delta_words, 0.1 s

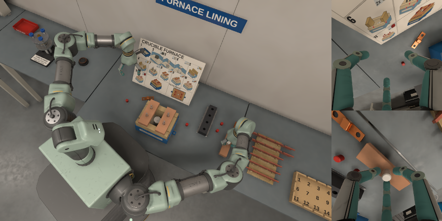R 429 1120 367, 0 100 0, -22 0 -98, 32, tips 0 -24 147, 21 12 146, -21 12 147. L -156 1012 779, 0 100 0, 90 0 -44, 90, tips 0 54 147, 46 -27 147, -46 -27 147. Base. Camera 1953, 5 89 45, 100 -6 0

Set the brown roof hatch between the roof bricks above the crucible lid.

R right 0 close 8t500505500i496498500m504498500 L right 0 open 1t500501500i500500500m500500500 B500500500
